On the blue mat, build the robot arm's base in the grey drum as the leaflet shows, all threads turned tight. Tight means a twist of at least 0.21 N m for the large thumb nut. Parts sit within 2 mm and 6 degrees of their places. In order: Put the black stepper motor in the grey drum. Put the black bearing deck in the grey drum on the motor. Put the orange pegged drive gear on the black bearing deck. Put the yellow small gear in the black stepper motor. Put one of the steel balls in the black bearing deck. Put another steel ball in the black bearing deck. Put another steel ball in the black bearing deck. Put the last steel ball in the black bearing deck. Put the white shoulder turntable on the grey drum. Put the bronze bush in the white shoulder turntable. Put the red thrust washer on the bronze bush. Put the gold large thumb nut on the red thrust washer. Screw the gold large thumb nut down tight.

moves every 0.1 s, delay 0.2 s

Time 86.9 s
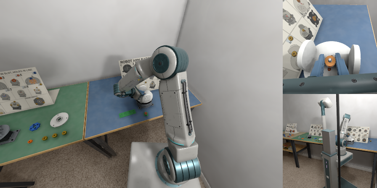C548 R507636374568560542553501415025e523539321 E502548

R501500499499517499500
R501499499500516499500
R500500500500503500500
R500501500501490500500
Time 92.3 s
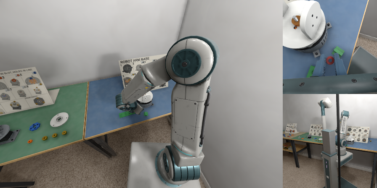C548 R499642345542584536566499425019e529528302 E502548

R493464530500501501500
R500467534500501500500
R510476539501500499500
R519488540
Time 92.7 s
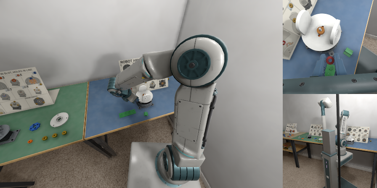C548 R492626355540585534565499424019e532526300 E502548

R526507533502499498500
R529522523503499497500
R524528513503499497500
R517525505502498498500
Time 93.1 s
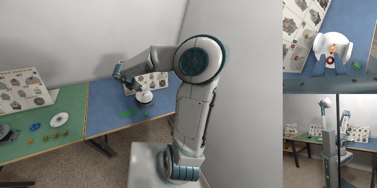C548 R499621371542584534565499424019e534528304 E502548

R509515500
R503505499501500500500
hold
hold
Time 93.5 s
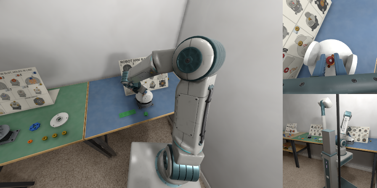C548 R507630374543582538566499425019e535530308 E502548

R500505500
R500509500e502505509
R500510501
R501507501
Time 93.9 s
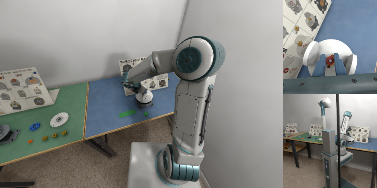C548 R507631374543582538566500425019e535530308 E502548

R500504499
hold
R500500500
hold
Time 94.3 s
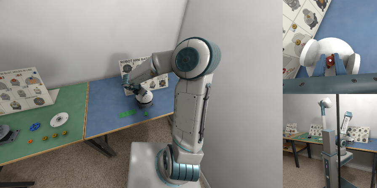C548 R507634374543582538566500425019e536531311 E502548

hold
R500503500
R500505500
R500505500
R500503500500500500510
R500502500500500500509
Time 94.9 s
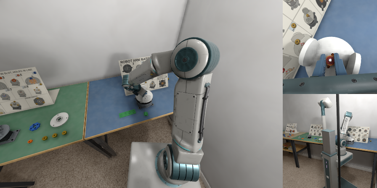C548 R507635375543582538566500425019e535532312 E502548

hold
hold
hold
hold
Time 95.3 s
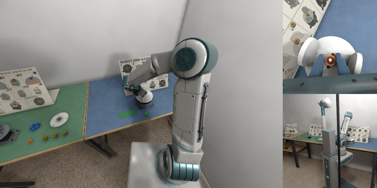C548 R507636375543582538566500425028e535532313 E502548

R501485499500500499500
R502470500501499499500
R509461503502497498500
R519461509503495496500
R530469518504493496500
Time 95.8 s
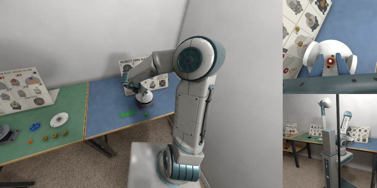C548 R507628375544581539567500426028e536530308 E502548

R538480525504491496500
R543491529504490496500
R543497531504489497500
R542500531504487497500
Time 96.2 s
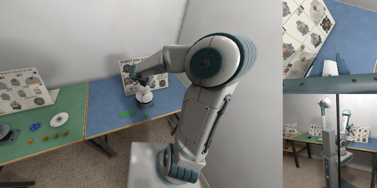C548 R521617383544576548575499434028e539525297 E502548

R542502532505486497500
R541505532505485498500
R539507532504483498516
R538508532504482498500e524507511
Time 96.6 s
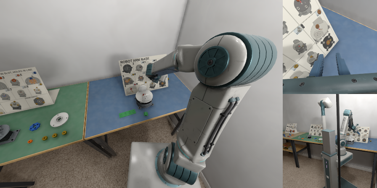C548 R539617397536571560586500449028e544525296 E502548

R536509532505482499500
R533510531504482500500
R530512528503482500500
R528512527503482500500
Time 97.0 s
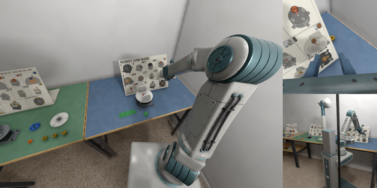C548 R554621411521566572596500473044e553527300 E502548

R527512526503481500500
R525512526503481500500
R523512525503482501500
R520513524503482501500
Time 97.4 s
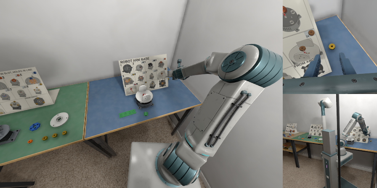C548 R566626422500564577600500500044e570535306 E502548

R519513523503481501500
R517515523503481501500
R515516522502482501500
R510518521502482501500
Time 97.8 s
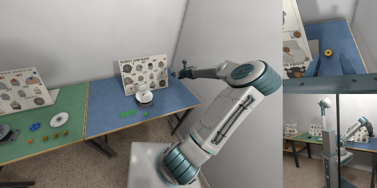C548 R575631433478561577596500527044e589549312 E502548

R505519520502482501500
R498521517501482501500
R489521513501482501500
R480518507501482501500
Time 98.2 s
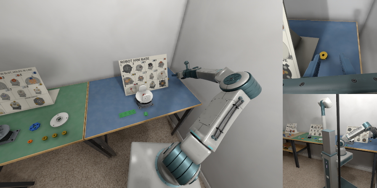C548 R578638442458558569585500552044e598566321 E502548

R476514502501483501500e501526515
R483507499501489500500
hold
hold
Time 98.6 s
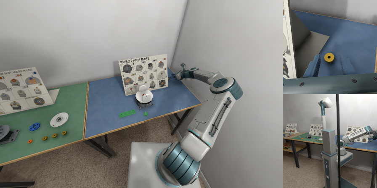C548 R570646445441557557569500572044e599579329 E502548

hold
R497508504
R494516508500500501500
R492520509
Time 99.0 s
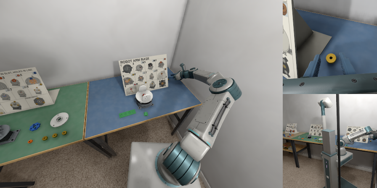C548 R570646445440557557569500573044e599581330 E502548

R493518507
R494513505
R497510504
R498506502
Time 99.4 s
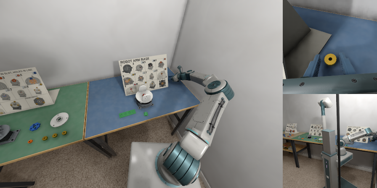C548 R567654448439556556568501573044e598586334 E502548

hold
hold
R500499500
hold
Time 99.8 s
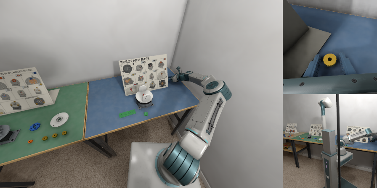C548 R566656449440556556569500573044e597589335 E502548

hold
R500500500500500500477
hold
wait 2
R501495498
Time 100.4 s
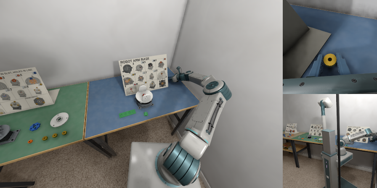C548 R566656449440556556569501573029e597589335 E502548

R504486496500499500500
R509478486500495499500
R516475472499489498500
R515473461498486498500
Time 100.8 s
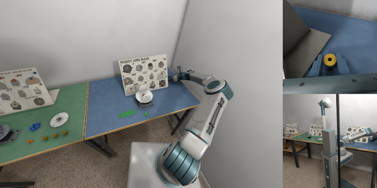C548 R567652447439556556568500574029e597587334 E502548

R506472457498485498500
R494471456498485498500e506473477
R485472456499485498500
R478474457499486499500
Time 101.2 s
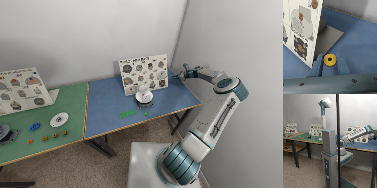C548 R571641431432560542552500585029e600577326 E502548

R472476460499487499500
R468478462499487499500
R465479463499488500500
R463481465500488500500
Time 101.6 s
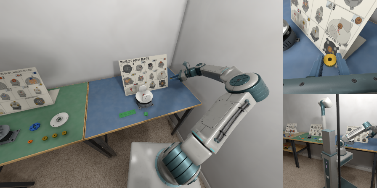C548 R561630414427562527534499594029e600564317 E502548

R460483466500489500500e491480486
R459485468500489501500
R459486469500490501500
R457488470499490501500
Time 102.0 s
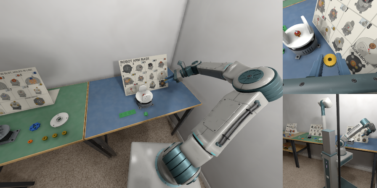C548 R545623398424563515519499598029e596554310 E502548

R455491471500491501500
R455495473500492502500e491491496
R455498474500492502500e493495499
R455504476500493502500e494499505
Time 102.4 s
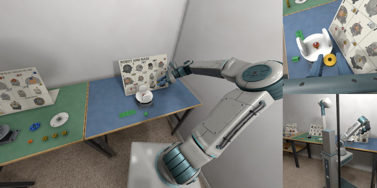C548 R526619386421562504505499600029e591546306 E502548

R455513478500493503500
R463520484499494503500
R476524491499496502500
R488519496500497501500
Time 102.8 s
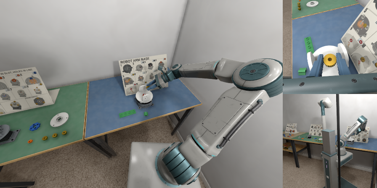C548 R507622375419559495494500600029e588546308 E502548

R496509498
R500502500
hold
hold
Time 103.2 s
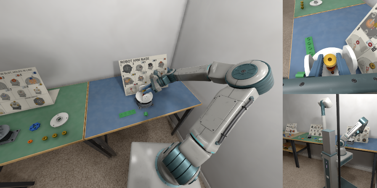C548 R502629374419558492490500600029e589550313 E502548

R500504500500501501500
R500508500
R500508500
R500506500
R500505500
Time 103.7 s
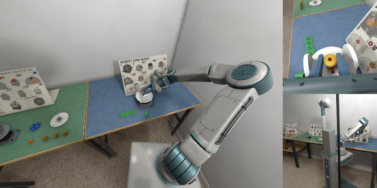C548 R502630374418557493491500600029e590551314 E502548

R500504500
R500502500
hold
hold
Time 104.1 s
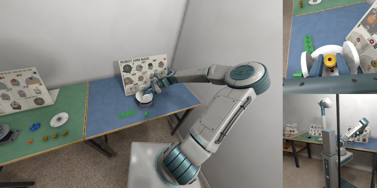C548 R502633374418557493491500600029e590553315 E502548

R500501500500500500510
R500501500500500500509
R500500500
hold
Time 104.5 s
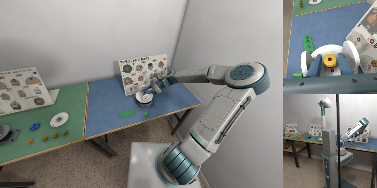C548 R502633374418557493491500600039e590553315 E502548

R500499500501500494500
R501499500501500484500
R500500499502500477500
R500501500503500474500
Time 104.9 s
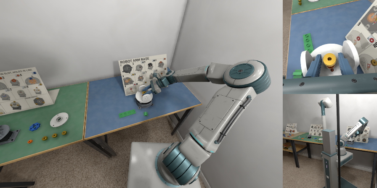C548 R502633374422562493491500600038e588551315 E502548

R502501500503500474500
R502501501502500474500
R502501500502500474500e456484493
R502502500502500474500
